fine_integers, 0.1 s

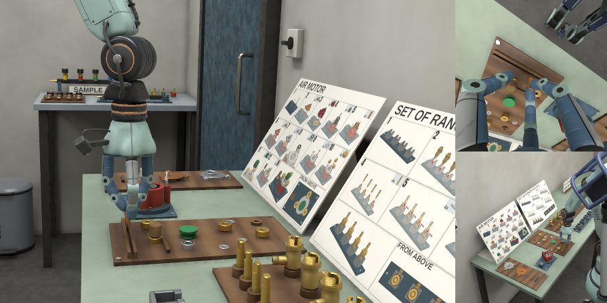R 308 -141 64, 0 -1 -100, -1 100 -1, 21, tips 0 -41 147, 7 2 146, -7 2 146. Base. Camera 225 -1052 364, 27 94 -22, 96 -26 4
30764,-14054,6393,-214,31411,-97,2149,0,-4136,14682,684,246,14593,-727,225,14625,0,0,0

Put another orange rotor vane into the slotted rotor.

31134,-13122,11093,-3092,31309,198,2128,0,-4083,14684,-755,137,13826,665,119,13930,-10,12,-1
